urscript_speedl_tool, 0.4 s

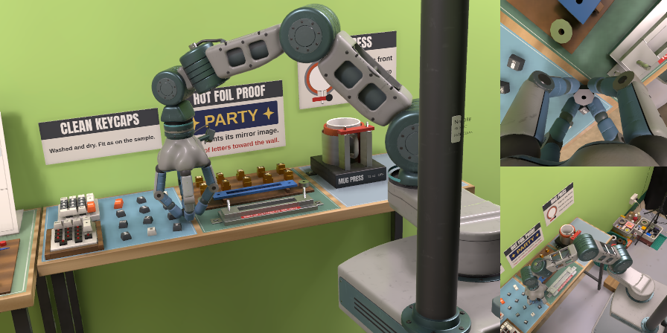R -162 471 1180, 0 100 0, 20 0 -98, 23, tips 0 -21 157, 21 0 157, 0 21 157, -21 0 157. Camera 1351, -2 31 95, 100 7 0

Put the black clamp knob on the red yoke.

speedl(in_tool([0.065, -0.015, -0.111, 0.00, -0.01, 0.08]), a=5)
rq_move(242)
set_thumb([0.000, 0.000, 0.000])
set_index([0.000, 0.000, 0.000])
set_middle([0.000, 0.000, 0.000])
set_ring([0.000, 0.000, 0.000])
